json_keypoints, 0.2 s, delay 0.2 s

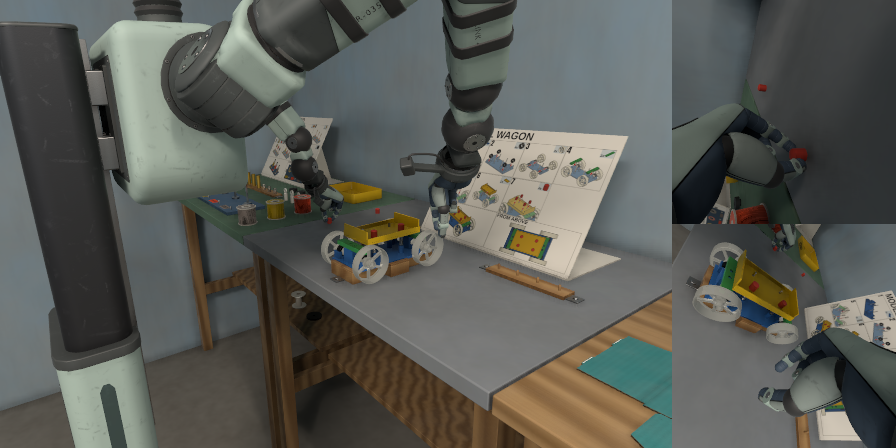R 422 -199 142, 0 1 -100, 55 84 0, 13, tips 12 21 105, 13 57 105, 5 37 62, -9 34 55. L 536 347 20, 3 37 -93, -100 0 -3, 3, tips 13 -27 104, 13 -50 105, 5 -36 60, -9 -34 53. Base. Camera -120 -728 374, 51 81 -28, 84 -54 -4
{"right": {"points": [422.1, -199.6, 262.2, 412.6, -212.8, 142.1, 430.7, -185.2, 142.2], "thumb": [12.4, 21.3, 104.7], "index": [13.0, 57.2, 105.3], "middle": [5.2, 36.8, 61.9], "ring": [-8.5, 33.7, 55.1]}, "left": {"points": [532.8, 302.6, 131.3, 524.7, 347.5, 19.6, 548.0, 347.4, 20.4], "thumb": [12.6, -27.3, 104.3], "index": [13.4, -50.1, 105.5], "middle": [4.9, -36.3, 59.9], "ring": [-8.7, -34.2, 53.3]}, "base": [0.0, 0.0, 0.000]}

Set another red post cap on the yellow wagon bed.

{"right": {"points": [422.0, -199.7, 262.2, 412.5, -212.9, 142.1, 430.7, -185.3, 142.2], "thumb": [12.1, 21.4, 104.6], "index": [12.5, 56.6, 105.5], "middle": [5.2, 36.8, 62.0], "ring": [-8.5, 33.7, 54.8]}, "left": {"points": [513.3, 264.6, 158.7, 511.9, 309.8, 47.1, 532.2, 307.3, 47.7], "thumb": [13.3, -33.0, 103.4], "index": [13.9, -46.1, 104.0], "middle": [4.9, -36.2, 58.6], "ring": [-8.7, -34.2, 51.7]}, "base": [0.0, 0.1, 0.000]}
